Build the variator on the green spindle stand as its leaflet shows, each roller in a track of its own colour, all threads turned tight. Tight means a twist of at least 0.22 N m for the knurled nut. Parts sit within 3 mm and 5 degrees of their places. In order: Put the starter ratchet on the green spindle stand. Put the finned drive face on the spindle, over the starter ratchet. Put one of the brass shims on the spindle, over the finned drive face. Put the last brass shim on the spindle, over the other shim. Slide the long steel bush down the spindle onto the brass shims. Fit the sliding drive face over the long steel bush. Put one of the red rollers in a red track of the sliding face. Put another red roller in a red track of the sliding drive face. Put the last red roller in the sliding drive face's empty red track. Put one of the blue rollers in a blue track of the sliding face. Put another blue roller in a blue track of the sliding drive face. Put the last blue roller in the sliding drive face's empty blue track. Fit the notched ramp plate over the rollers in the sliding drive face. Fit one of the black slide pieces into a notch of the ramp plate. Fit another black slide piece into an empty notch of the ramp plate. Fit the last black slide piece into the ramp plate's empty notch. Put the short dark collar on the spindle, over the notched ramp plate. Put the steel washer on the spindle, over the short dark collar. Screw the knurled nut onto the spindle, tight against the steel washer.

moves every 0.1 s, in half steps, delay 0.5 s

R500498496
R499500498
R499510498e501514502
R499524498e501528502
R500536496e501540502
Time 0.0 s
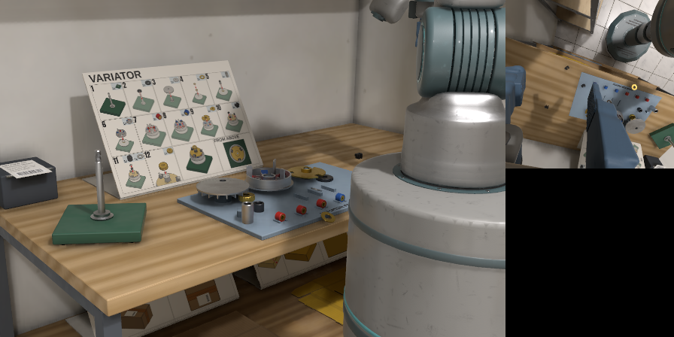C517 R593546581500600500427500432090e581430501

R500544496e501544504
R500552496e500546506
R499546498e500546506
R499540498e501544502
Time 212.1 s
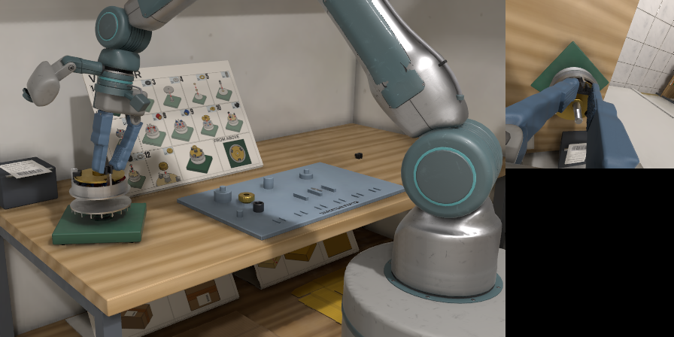C517 R431585519482597486423477441019e521482489

R504510499
R504512500
R504510500
R504508500
R502506499
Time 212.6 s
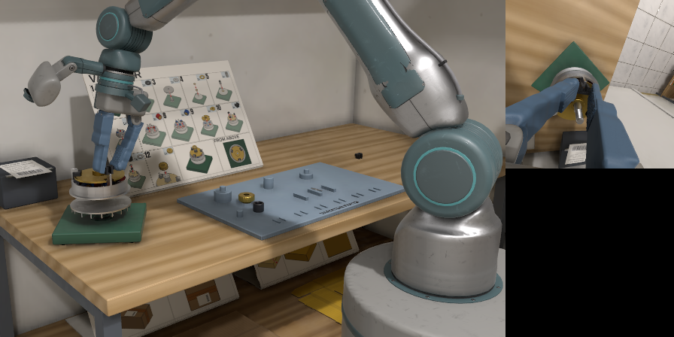C517 R431586520481597486423477441019e521482489

R502502499
hold
hold
hold
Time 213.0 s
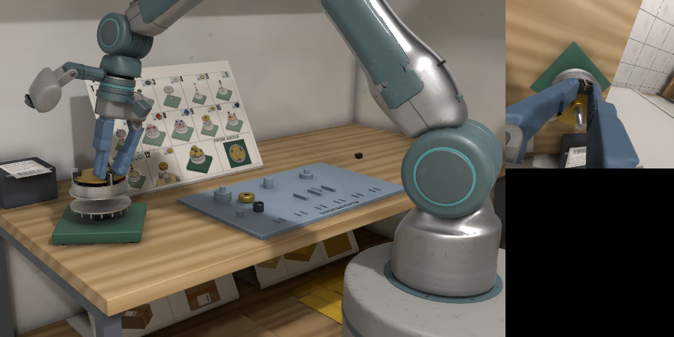C517 R431588520482597486423477441019e520483490

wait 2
R502494499500500500510
R502492499500500500504
hold
R504496500
R504498500
hold
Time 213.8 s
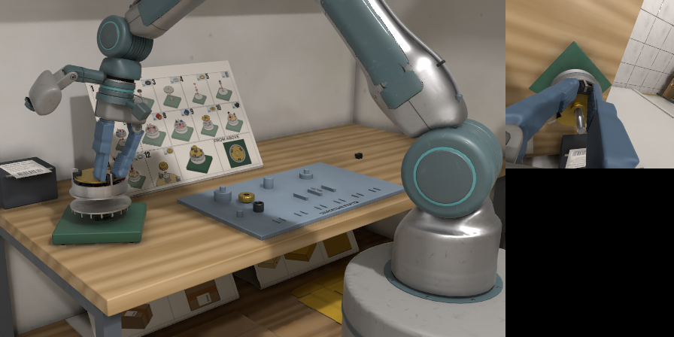C517 R431589520482597486423477441019e520483490

hold
hold
hold
R502480499
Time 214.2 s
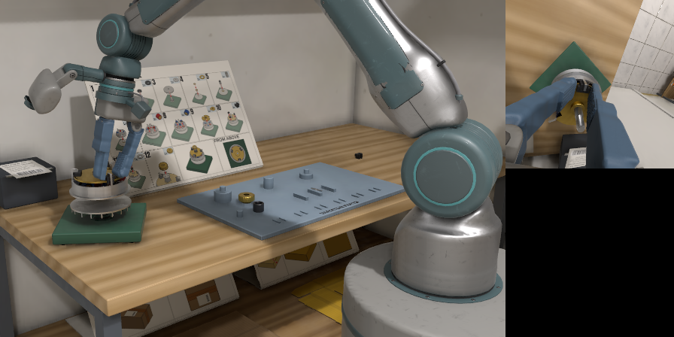C517 R431589520482597486423477441023e520483490

R503462501
R515454511
R532460528
R557472555
R580486574500500500503
R590498585
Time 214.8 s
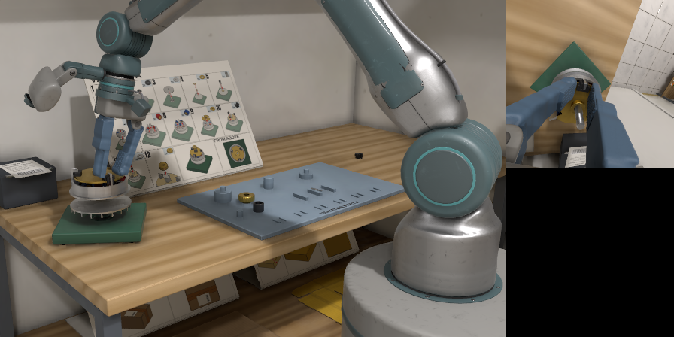C517 R431586520482597486423477441023e520483489

R591504587501498497500
R591508587
R593510586
R593512586
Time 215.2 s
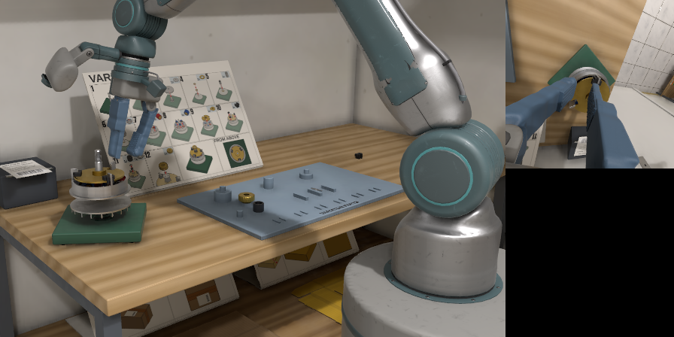C517 R440580528481597486423477441023e526480490

R590512585502498499500
R590512585502498499503
R591510587501498497504
R591510587
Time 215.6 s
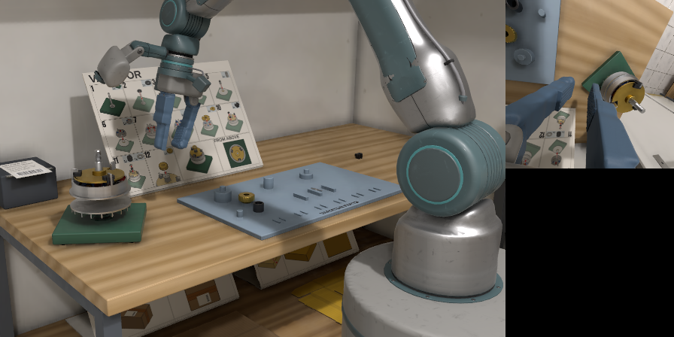C517 R458581547482597486424477440026e534478497

R590512585
R589512586
R589512586502498499500
R589512586
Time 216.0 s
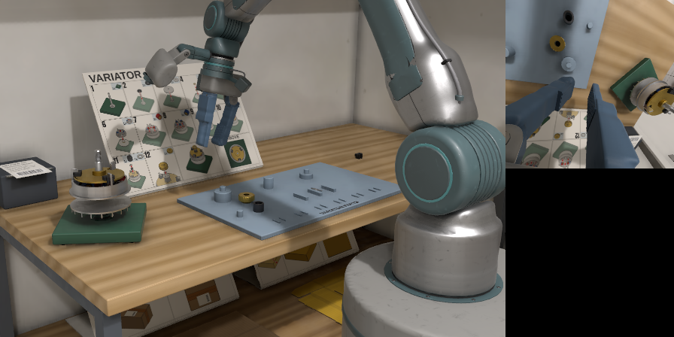C517 R477584565482597486424477439027e540479505

R590512585501500497503
R589512586501500497500
R589510586502498499504
R588510584
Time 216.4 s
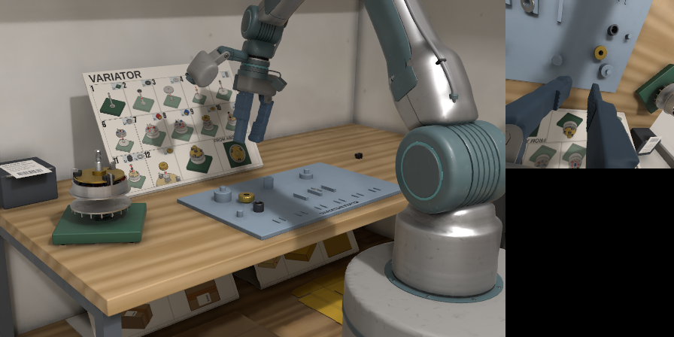C517 R496587584482597485425477438030e546482515

R590510583
R588512584503500497500
R589512586503498497500
R586514585
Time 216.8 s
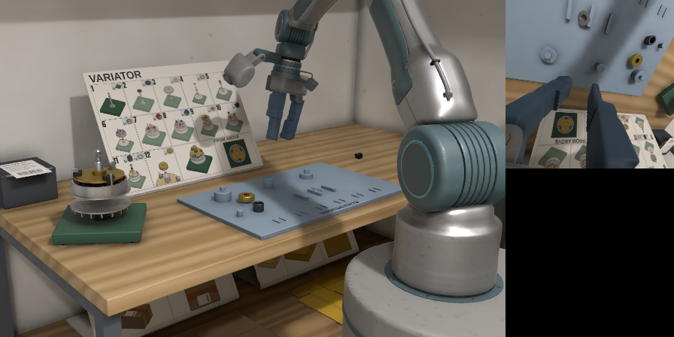C517 R515590603483597485425477438034e553489527

R585516581502500499503
R571516569502500499500
R557516555
R540518538
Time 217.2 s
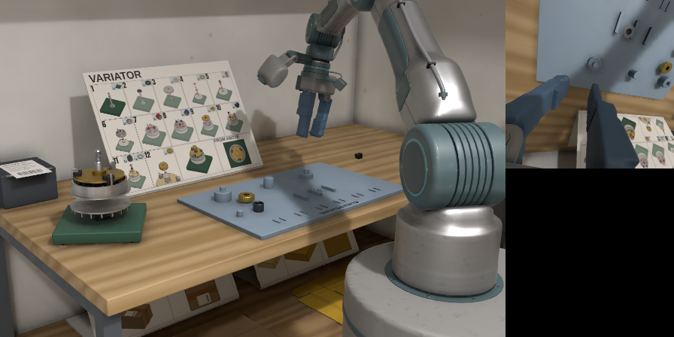C517 R534593622483598486426478437034e560500539

R529518525
R515512511
hold
hold
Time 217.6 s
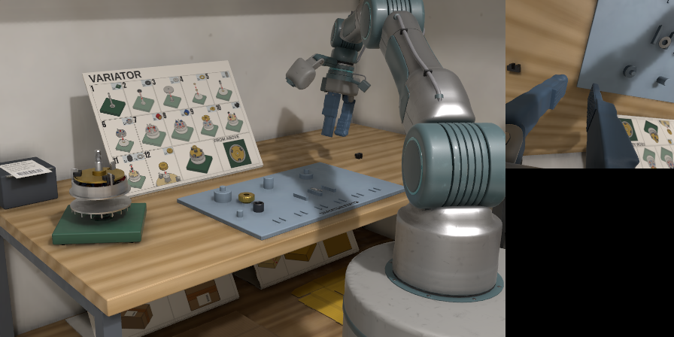C517 R550596638484598486426478436037e568518552

hold
R499496496
hold
B501496500
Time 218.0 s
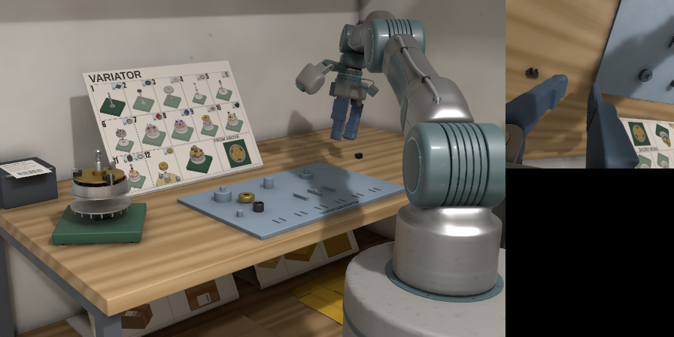C517 R556600643484598486426479436037e571530557

B503484500
B506468500
B508456500
B509454500
B508460500
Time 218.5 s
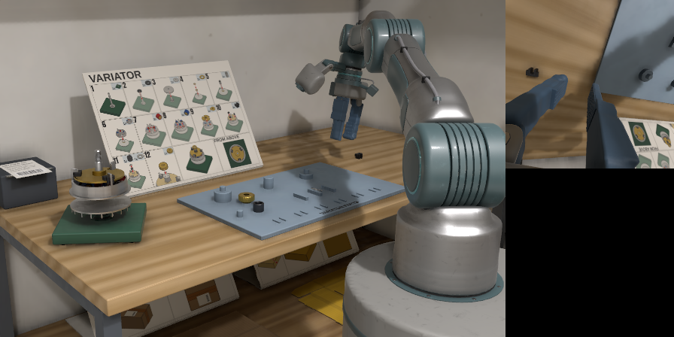C517 R556600644484598486426479436037e571530557

B506472500
hold
hold
hold
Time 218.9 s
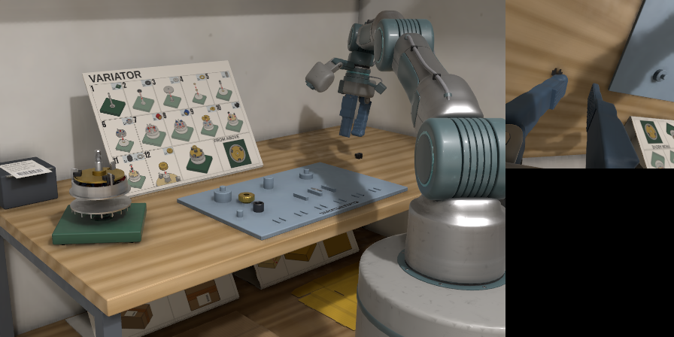C517 R564600655484598486426479436037e578531567

hold
hold
hold
hold
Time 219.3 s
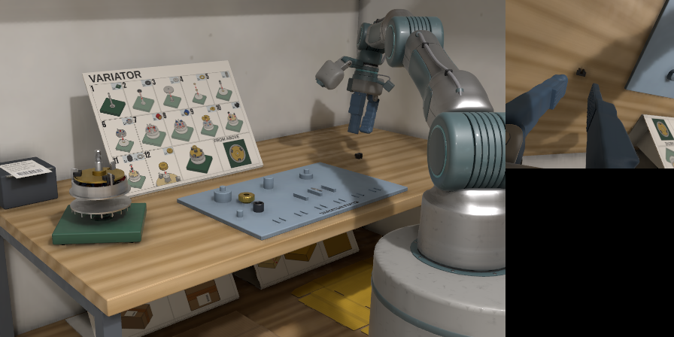C517 R570600663484598486426479436037e585529576

R498518494
R497540493
R496548491
R496538491
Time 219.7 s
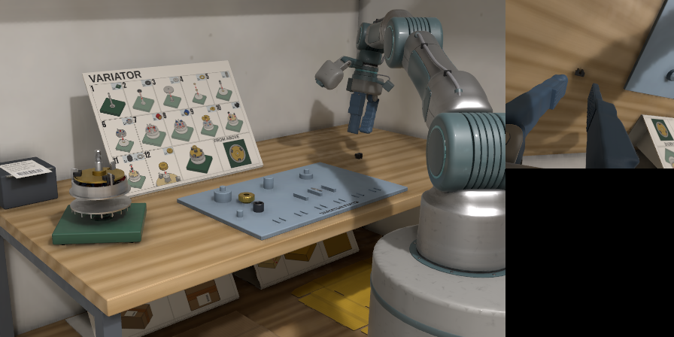C517 R570600663484598486426479436037e585530576

R497520493
R499506496
hold
hold
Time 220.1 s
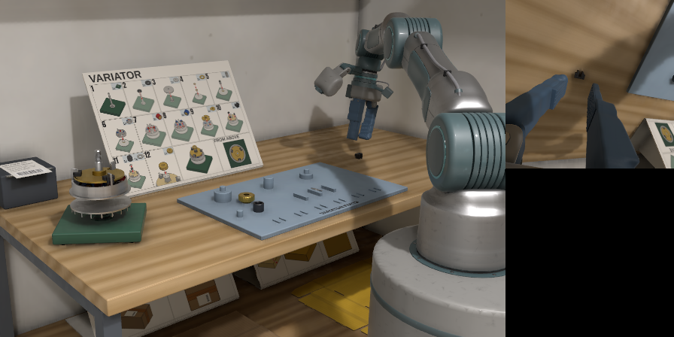C517 R569606662484598486426479436037e585530576

hold
hold
R498496494
R497496493
